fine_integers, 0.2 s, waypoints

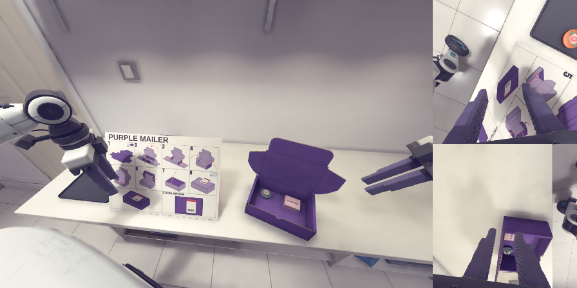R 590 -257 191, 0 44 -90, -100 1 1, 30. L 263 461 172, 4 -4 -100, 59 81 -1, 57. Base. Head 26 38. Camera 147 38 557, 71 35 -62, 44 -90 0
59035,-25667,19083,-19575,19839,4636,3011,26305,46129,17208,9501,29397,-441,5710,0,0,0,4543,6649

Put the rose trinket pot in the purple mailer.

59038,-25676,19004,-19585,19850,4624,3011,23973,52239,15907,10846,28745,-387,5710,-6,0,-1,4538,6648
